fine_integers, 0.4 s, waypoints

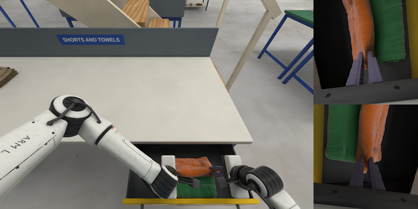R 296 -257 718, 32 12 -94, 95 0 32, 10. L 297 -73 720, 32 -21 -92, -94 0 -33, 10. Base. Head 0 49. Camera 148 0 1356, 65 0 -76, 0 -100 0
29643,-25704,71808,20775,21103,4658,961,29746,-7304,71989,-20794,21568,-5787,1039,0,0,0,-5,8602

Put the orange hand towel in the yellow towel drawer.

26833,-25704,69607,22018,22089,2873,571,26960,-7303,69850,-22149,22501,-4058,689,4,0,-1,-6,8607
